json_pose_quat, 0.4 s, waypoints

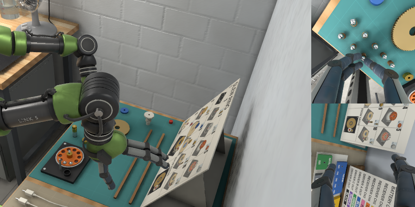R 639 -47 234, 59 19 -78, 75 23 62, 126, tips 0 -75 146, 12 74 147, -12 74 147. L 363 353 26, 0 0 -100, 57 -82 0, 3, tips 0 10 146, 12 -12 147, -12 -7 146. Camera 736 -550 854, -11 77 -62, 97 23 11
{"right": {"position": [0.639, -0.047, 0.234], "rotation": [0.193, 0.558, 0.761, 0.267], "gripper": 0.126, "thumb": [0.000, -0.075, 0.146], "index": [0.012, 0.074, 0.147], "middle": [-0.012, 0.074, 0.147]}, "left": {"position": [0.363, 0.353, 0.026], "rotation": [0.000, 0.954, 0.300, 0.002], "gripper": 0.003, "thumb": [0.000, 0.010, 0.146], "index": [0.012, -0.012, 0.147], "middle": [-0.012, -0.007, 0.146]}}

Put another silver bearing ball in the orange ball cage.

{"left": {"position": [0.373, 0.303, 0.061], "rotation": [0.000, 0.972, 0.235, 0.002], "gripper": 0.000, "thumb": [0.000, 0.006, 0.144], "index": [0.012, -0.008, 0.146]}}
